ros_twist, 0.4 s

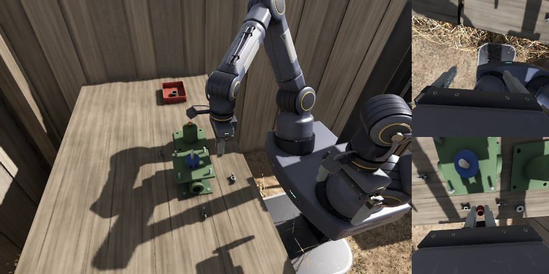R 403 -79 104, 0 0 -100, -9 -100 0, 17. L 220 220 173, 0 0 -100, 0 -100 0, 110. Base. Camera 607 440 641, -22 -72 -66, -96 29 0

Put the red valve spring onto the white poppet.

right_twist: {linear: {x: 0.177, y: 0.016, z: 0.115}, angular: {x: 0.00, y: 0.00, z: 0.00}}
right_gripper: {position: 0.007}
left_twist: {linear: {x: 0.001, y: 0.000, z: 0.000}, angular: {x: 0.00, y: 0.00, z: 0.00}}
left_gripper: {position: 0.110}
cmd_vel: {linear: {x: 0.000, y: 0.000}, angular: {z: 0.000}}
